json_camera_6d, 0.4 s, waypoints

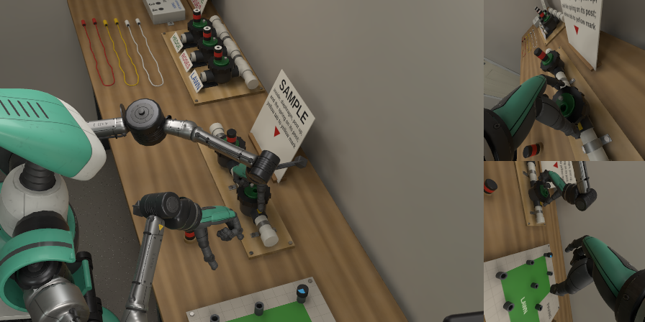R -33 188 1356, 39 83 40, 56 -56 61, 56, tips 15 -2 124, 15 95 125, 6 43 74, -10 40 66, -21 39 59. L 33 83 1700, -3 72 69, 29 67 -69, 96, tips 15 12 123, 24 -106 124, 6 -106 126, -10 -41 66, -21 -39 60. Base. Camera 1317, 3 -72 -69
{"right": {"position": [-0.033, 0.188, 1.356], "rotation": [-0.732, 0.014, 0.681, 0.559, -0.559, 0.612], "gripper": 0.056, "thumb": [0.015, -0.002, 0.124], "index": [0.015, 0.095, 0.125], "middle": [0.006, 0.043, 0.074], "ring": [-0.010, 0.040, 0.066], "little": [-0.021, 0.039, 0.059]}, "left": {"position": [0.033, 0.083, 1.700], "rotation": [0.957, -0.179, 0.228, 0.289, 0.668, -0.686], "gripper": 0.096, "thumb": [0.015, 0.012, 0.123], "index": [0.024, -0.106, 0.124], "middle": [0.006, -0.106, 0.126], "ring": [-0.010, -0.041, 0.066], "little": [-0.021, -0.039, 0.060]}, "base": [0.000, 0.000, 0.000]}

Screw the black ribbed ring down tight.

{"right": {"position": [-0.033, 0.188, 1.356], "rotation": [-0.732, 0.014, 0.681, 0.559, -0.559, 0.612], "gripper": 0.057, "thumb": [0.015, -0.002, 0.124], "index": [0.015, 0.095, 0.125], "middle": [0.006, 0.044, 0.073], "ring": [-0.010, 0.040, 0.066], "little": [-0.021, 0.039, 0.059]}, "left": {"position": [0.032, 0.083, 1.699], "rotation": [0.957, -0.178, 0.228, 0.287, 0.667, -0.687], "gripper": 0.090, "thumb": [0.015, 0.007, 0.124], "index": [0.024, -0.095, 0.126], "middle": [0.006, -0.099, 0.125], "ring": [-0.010, -0.041, 0.066], "little": [-0.021, -0.039, 0.059]}, "base": [0.000, 0.000, 0.000]}
